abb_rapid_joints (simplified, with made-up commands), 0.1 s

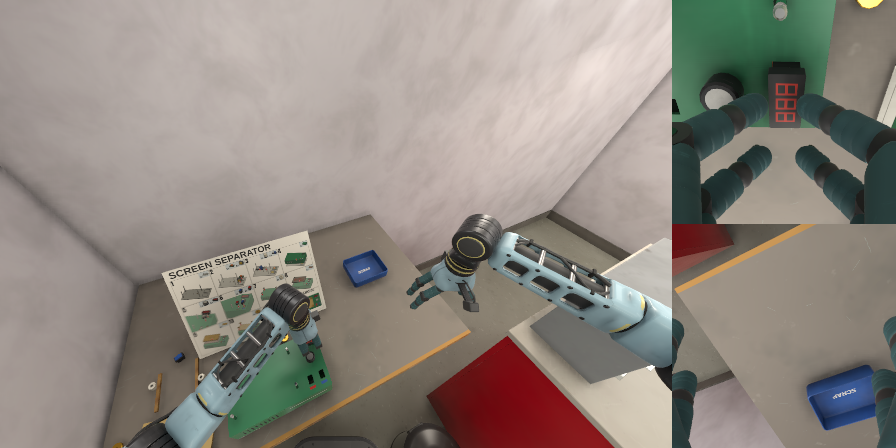R joints 47 61 -56 116 71 -94 -42, 418 -259 267, 0 0 -100, 0 100 0, 112, tips 19 -66 131, 19 66 131, -19 66 131, -19 -66 131. L joints 5 11 -34 102 16 -94 -120, 383 76 108, 5 -11 -99, 91 41 0, 16, tips 19 15 131, 19 -17 131, -19 -16 131, -19 15 131. Torso joints 930. Base. Head 0 43. Camera 136 -2 785, 73 0 -68, 0 -100 0
T_ROB_R: MoveAbsJ [47.2,61.3,-55.8,116.0,70.6,-94.0,-42.1], v10, fine, tool0;
T_ROB_R: g_MoveTo 111.7;
T_ROB_R: Set_thumb [18.6,-65.9,131.1];
T_ROB_R: Set_index [18.6,65.8,131.2];
T_ROB_R: Set_middle [-18.6,65.8,131.2];
T_ROB_R: Set_ring [-18.6,-65.8,131.2];
T_ROB_L: MoveAbsJ [5.4,10.9,-33.6,102.1,15.9,-94.4,-120.0], v10, fine, tool0;
T_ROB_L: g_MoveTo 15.9;
T_ROB_L: Set_thumb [18.6,14.9,131.0];
T_ROB_L: Set_index [18.6,-17.2,130.8];
T_ROB_L: Set_middle [-18.6,-15.6,131.0];
T_ROB_L: Set_ring [-18.6,15.5,131.1];
Set_torso [929.8];
Set_base [0.0,0.0,0.0];
Set_head [0.0,43.0];

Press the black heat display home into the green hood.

T_ROB_R: Set_thumb [18.6,-65.8,131.2];
T_ROB_R: Set_index [18.6,65.7,131.2];
T_ROB_R: Set_middle [-18.6,65.7,131.2];
T_ROB_R: Set_ring [-18.6,-65.7,131.2];
T_ROB_L: MoveAbsJ [5.4,10.9,-33.7,101.6,15.8,-93.7,-120.1], v20, fine, tool0;
T_ROB_L: g_MoveTo 8.1;
T_ROB_L: Set_thumb [18.6,9.9,131.0];
T_ROB_L: Set_index [18.6,-13.2,130.8];
T_ROB_L: Set_middle [-18.6,-10.6,131.0];
T_ROB_L: Set_ring [-18.6,10.5,131.2];
